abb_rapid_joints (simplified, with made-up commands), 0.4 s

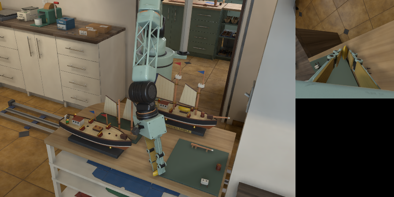R joints -5 57 87 31 29 26, 968 165 830, 17 26 -95, -71 -64 -30, 32. Torso joints 157. Base. Camera 1814 217 1635, -87 -12 -49, -16 99 4
MoveAbsJ [-4.9,56.9,86.5,30.7,28.9,26.1], v10, fine, tool0;
g_MoveTo 31.6;
Set_torso [157.2];
Set_base [0.0,0.0,0.0];

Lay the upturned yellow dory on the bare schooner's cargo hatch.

MoveAbsJ [-5.0,56.7,86.4,30.5,29.2,26.4], v20, fine, tool0;
g_MoveTo 32.2;
